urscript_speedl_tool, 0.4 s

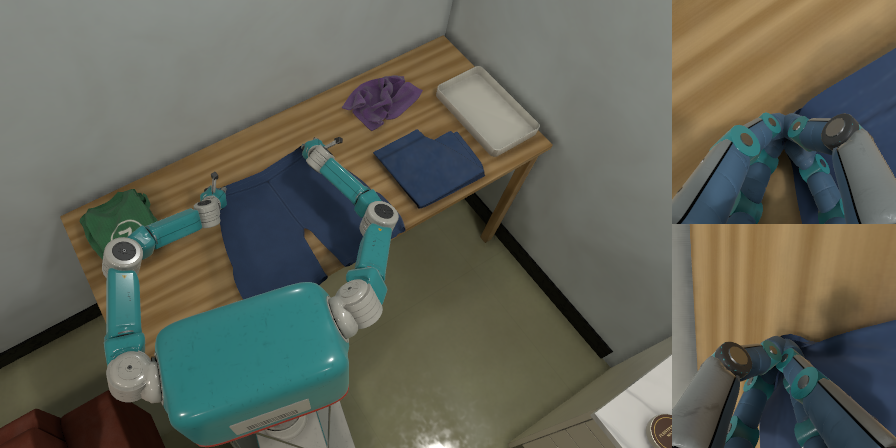R -87 1534 1123, -17 68 71, -30 65 -69, 0, tips 0 -6 124, 1 0 126, 0 7 128, -10 0 126. L -397 1532 939, -7 65 76, 81 -41 42, 0, tips 0 6 122, 4 0 125, 0 -6 125, -10 0 119. Base. Camera 2351, 0 88 47, 100 0 0

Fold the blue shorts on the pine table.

speedl(in_tool([-0.024, -0.013, 0.045, -0.13, 0.12, -0.02]), a=5) # right
rq_move(255) # right
set_thumb([0.000, 0.000, 0.000]) # right
set_index([0.000, 0.000, 0.000]) # right
set_middle([0.000, 0.000, 0.000]) # right
set_ring([0.000, 0.000, 0.000]) # right
speedl(in_tool([0.029, -0.006, 0.042, 0.16, -0.34, -0.02]), a=5) # left
rq_move(255) # left
set_thumb([0.000, 0.000, 0.000]) # left
set_index([0.000, 0.000, 0.000]) # left
set_middle([0.000, 0.000, 0.000]) # left
set_ring([0.000, 0.000, 0.000]) # left
set_base([0.000, 0.000, 0.000])
